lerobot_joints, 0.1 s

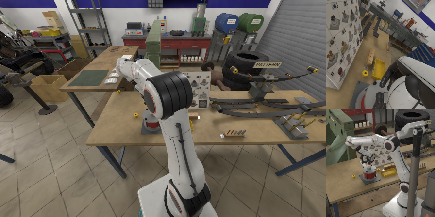R joints -6 20 87 -70 126 93, 549 -57 148, 0 0 -100, -65 -76 0, 5, tips 24 48 155, 25 86 157, 9 62 105, -14 57 94, -31 55 84. Torso joints 438. Base. Camera 17 121 650, 66 -31 -69, -42 -91 0
{"j1.pos": -6.0, "j2.pos": 19.7, "j3.pos": 86.8, "j4.pos": -69.5, "j5.pos": 126.0, "j6.pos": 92.9, "grip.pos": 4, "thumb_x.pos": 24.2, "thumb_y.pos": 47.5, "thumb_z.pos": 154.5, "index_x.pos": 25.4, "index_y.pos": 86.0, "index_z.pos": 156.9, "middle_x.pos": 8.6, "middle_y.pos": 61.8, "middle_z.pos": 105.4, "ring_x.pos": -13.8, "ring_y.pos": 57.2, "ring_z.pos": 93.9, "little_x.pos": -30.7, "little_y.pos": 55.4, "little_z.pos": 84.2, "t1.pos": 438.4, "forward.pos": 0.0, "left.pos": 0.0, "turn_left.pos": 0.0}

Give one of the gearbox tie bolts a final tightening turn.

{"j1.pos": -7.7, "j2.pos": 17.3, "j3.pos": 89.9, "j4.pos": -69.0, "j5.pos": 120.1, "j6.pos": 90.9, "grip.pos": 4, "thumb_x.pos": 24.4, "thumb_y.pos": 48.1, "thumb_z.pos": 155.3, "index_x.pos": 25.2, "index_y.pos": 85.1, "index_z.pos": 156.2, "middle_x.pos": 8.5, "middle_y.pos": 62.0, "middle_z.pos": 105.8, "ring_x.pos": -13.9, "ring_y.pos": 57.1, "ring_z.pos": 93.7, "little_x.pos": -30.5, "little_y.pos": 55.3, "little_z.pos": 84.1, "t1.pos": 438.3, "forward.pos": -0.1, "left.pos": -0.1, "turn_left.pos": 0.0}
